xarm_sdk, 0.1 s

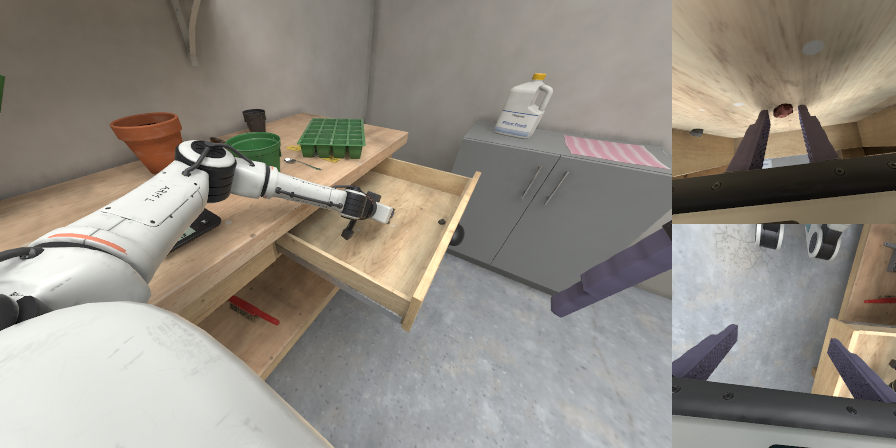R 400 -145 222, 0 20 -98, 0 98 20, 128. L 733 274 19, 82 0 -57, 1 100 0, 40. Head 35 39. Camera 140 50 462, 63 45 -63, 58 -81 0
right.set_servo_cartesian([400.3, -145.3, 222.4, 168.2, -0.1, 179.8])
right.set_gripper_position(850)
left.set_servo_cartesian([732.5, 274.2, 18.9, 179.8, 55.4, 179.5])
left.set_gripper_position(269)
head.move(35.5, 39.0)

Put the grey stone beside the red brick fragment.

left.set_servo_cartesian([731.1, 274.5, 21.9, 179.8, 55.4, 179.5])
